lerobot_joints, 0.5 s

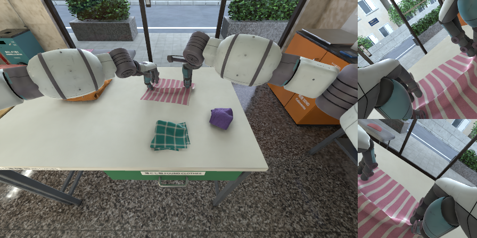R joints 115 31 -84 92 49 -74 66, 878 -43 850, 0 1 -100, 100 -2 0, 0, tips 20 48 154, 30 61 154, 7 62 155. L joints 115 46 -90 97 47 -45 50, 900 143 835, 23 -7 -97, -92 31 -24, 28, tips 20 -34 153, 30 -82 155, 5 -82 155. Torso joints 323. Base. Head 0 48. Camera 246 0 1271, 67 0 -74, 0 -100 0
{"right_j1.pos": 115.1, "right_j2.pos": 31.4, "right_j3.pos": -84.0, "right_j4.pos": 92.5, "right_j5.pos": 49.3, "right_j6.pos": -74.4, "right_j7.pos": 65.9, "right_grip.pos": 0, "right_thumb_x.pos": 19.9, "right_thumb_y.pos": 47.6, "right_thumb_z.pos": 153.8, "right_index_x.pos": 30.4, "right_index_y.pos": 61.3, "right_index_z.pos": 154.4, "right_middle_x.pos": 7.4, "right_middle_y.pos": 62.0, "right_middle_z.pos": 155.1, "left_j1.pos": 115.2, "left_j2.pos": 46.2, "left_j3.pos": -90.1, "left_j4.pos": 96.5, "left_j5.pos": 46.6, "left_j6.pos": -44.5, "left_j7.pos": 49.6, "left_grip.pos": 24, "left_thumb_x.pos": 20.4, "left_thumb_y.pos": -33.5, "left_thumb_z.pos": 153.0, "left_index_x.pos": 30.3, "left_index_y.pos": -82.3, "left_index_z.pos": 155.4, "left_middle_x.pos": 5.4, "left_middle_y.pos": -82.1, "left_middle_z.pos": 154.9, "t1.pos": 323.2, "forward.pos": 0.0, "left.pos": 0.0, "turn_left.pos": 0.0, "pan.pos": 0.1, "tilt.pos": 48.0}

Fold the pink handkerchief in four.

{"right_j1.pos": 114.9, "right_j2.pos": 31.5, "right_j3.pos": -84.0, "right_j4.pos": 92.6, "right_j5.pos": 48.6, "right_j6.pos": -74.1, "right_j7.pos": 66.2, "right_grip.pos": 0, "right_thumb_x.pos": 25.6, "right_thumb_y.pos": 83.7, "right_thumb_z.pos": 137.4, "right_index_x.pos": 28.3, "right_index_y.pos": 40.3, "right_index_z.pos": 144.1, "right_middle_x.pos": 6.7, "right_middle_y.pos": 49.6, "right_middle_z.pos": 147.9, "left_j1.pos": 115.0, "left_j2.pos": 45.9, "left_j3.pos": -91.1, "left_j4.pos": 96.0, "left_j5.pos": 45.8, "left_j6.pos": -43.6, "left_j7.pos": 50.4, "left_grip.pos": 22, "left_thumb_x.pos": 21.1, "left_thumb_y.pos": -34.1, "left_thumb_z.pos": 152.9, "left_index_x.pos": 29.3, "left_index_y.pos": -81.3, "left_index_z.pos": 154.4, "left_middle_x.pos": 4.8, "left_middle_y.pos": -82.5, "left_middle_z.pos": 154.9, "t1.pos": 322.5, "forward.pos": 0.0, "left.pos": 0.1, "turn_left.pos": 0.0, "pan.pos": 0.2, "tilt.pos": 48.0}
